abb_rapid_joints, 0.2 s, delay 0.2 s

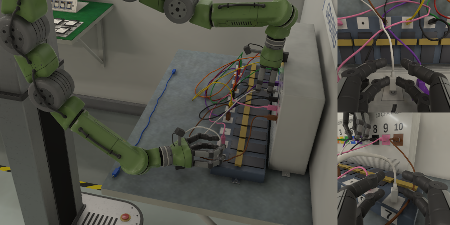R joints 0 -18 24 50 149 -51 -44, 537 -74 72, 87 49 1, 49 -87 6, 28, tips 19 -22 146, 18 22 147, -18 25 147, -18 -25 147. L joints -3 40 20 39 45 -126 -44, 648 164 167, -5 0 -100, 3 100 0, 22, tips 19 19 146, 18 -19 146, -18 -12 146, -18 10 145. Torso joints 827. Base. Camera 610 -1025 816, -20 81 -55, 97 25 2
T_ROB_R: MoveAbsJ [-0.2,-18.1,24.2,50.4,148.6,-50.8,-44.3], vmax, fine, tool0;
T_ROB_R: g_MoveTo 27.8;
T_ROB_R: Set_thumb [18.9,-21.8,146.3];
T_ROB_R: Set_index [18.4,22.0,146.8];
T_ROB_R: Set_middle [-18.4,24.5,146.9];
T_ROB_R: Set_ring [-18.4,-25.3,146.7];
T_ROB_L: MoveAbsJ [-3.3,39.6,20.4,38.5,44.9,-126.3,-43.9], vmax, fine, tool0;
T_ROB_L: g_MoveTo 22.4;
T_ROB_L: Set_thumb [18.9,19.0,146.3];
T_ROB_L: Set_index [18.4,-19.4,146.4];
T_ROB_L: Set_middle [-18.4,-11.9,145.7];
T_ROB_L: Set_ring [-18.4,9.6,145.3];
Set_torso [827.0];
Set_base [0.0,0.0,0.0];

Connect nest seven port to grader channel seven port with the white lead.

T_ROB_R: MoveAbsJ [-0.3,-17.2,23.6,49.7,149.2,-51.2,-44.6], vmax, fine, tool0;
T_ROB_R: g_MoveTo 27.7;
T_ROB_R: Set_thumb [18.9,-21.9,146.2];
T_ROB_R: Set_index [18.4,22.2,146.8];
T_ROB_R: Set_middle [-18.4,22.5,146.7];
T_ROB_R: Set_ring [-18.4,-22.8,146.6];
T_ROB_L: MoveAbsJ [-3.3,45.6,15.3,34.8,42.1,-121.6,-46.7], vmax, fine, tool0;
T_ROB_L: g_MoveTo 22.5;
T_ROB_L: Set_thumb [18.9,19.1,146.3];
T_ROB_L: Set_index [18.4,-19.5,146.4];
T_ROB_L: Set_middle [-18.4,39.2,100.7];
T_ROB_L: Set_ring [-18.4,-40.0,100.5];
Set_base [0.0,-0.1,0.0];
